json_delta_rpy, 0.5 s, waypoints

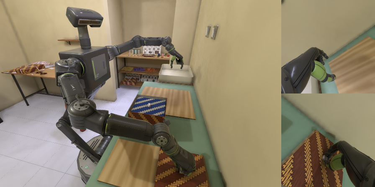R 662 -371 40, -1 1 -100, 100 2 -1, 9, tips 15 35 124, 23 60 125, 7 60 125, -9 40 60, -21 40 54. L 603 350 280, 1 0 -100, -100 -1 -1, 43, tips 15 -7 125, 15 -86 126, 6 -44 75, -10 -40 66, -21 -39 60. Base. Camera 574 -729 581, -22 85 -47, 97 25 0

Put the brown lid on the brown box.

{"right": {"position": {"x": -0.9, "y": 1.1, "z": 18.9}, "grip": 0.00, "thumb": {"thumb_x": 1.3, "thumb_y": 14.7, "thumb_z": -5.2}, "index": {"index_x": -0.9, "index_y": -6.3, "index_z": -2.2}, "middle": {"middle_x": -0.6, "middle_y": -7.0, "middle_z": -3.0}, "ring": {"ring_x": -0.1, "ring_y": 0.1, "ring_z": -1.0}, "little": {"little_x": 1.3, "little_y": -2.0, "little_z": 0.0}}, "left": {"position": {"x": 0.2, "y": 0.1, "z": -0.2}, "index": {"index_x": 0.0, "index_y": -0.2, "index_z": 0.0}, "middle": {"middle_x": 0.0, "middle_y": 0.0, "middle_z": 0.1}, "ring": {"ring_x": 0.0, "ring_y": 0.0, "ring_z": 0.1}, "little": {"little_x": 0.3, "little_y": 0.0, "little_z": 0.1}}, "base": {"forward": 0.1, "left": 0.0, "turn_left": 0.0}}
